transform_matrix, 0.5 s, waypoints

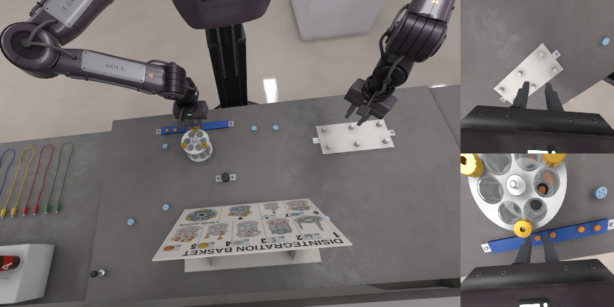R 278 -167 44, 0 0 -100, -19 -98 0, 22. L 421 338 156, 0 0 -100, -77 -64 0, 30. Base. Camera 746 -42 790, -40 -2 -92, 14 99 -9
right matrix: 0.982 -0.190 -0.001 0.278 -0.190 -0.982 -0.001 -0.167 -0.001 0.001 -1.000 0.044; gripper: 0.022
left matrix: 0.635 -0.772 0.002 0.421 -0.772 -0.635 0.000 0.338 0.001 -0.001 -1.000 0.156; gripper: 0.030
base: 0.000 0.000 0.000

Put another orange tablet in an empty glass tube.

right matrix: 0.982 -0.191 -0.001 0.278 -0.191 -0.982 0.000 -0.168 0.000 0.000 -1.000 0.022
left matrix: 0.635 -0.772 0.002 0.420 -0.772 -0.635 0.001 0.337 0.001 -0.002 -1.000 0.157
